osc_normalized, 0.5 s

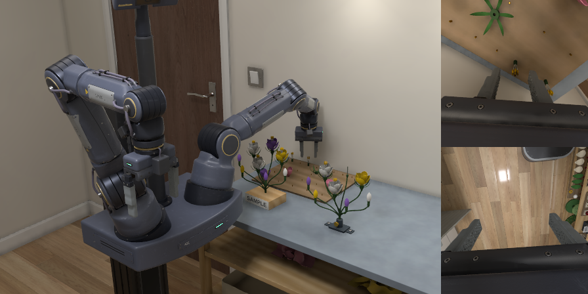R 358 -336 416, 0 0 -100, 0 100 0, 110. L -2 821 64, -6 12 -99, -86 -51 0, 45. Base. Camera 1239 -1063 973, -63 68 -36, 74 67 -4

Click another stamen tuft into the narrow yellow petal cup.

[0.000, 0.000, 0.000, 0.000, 0.000, 0.000, -1.00, 0.001, 0.000, -0.050, 0.000, 0.000, 0.000, 0.64, 0.000, 0.000, 0.000]
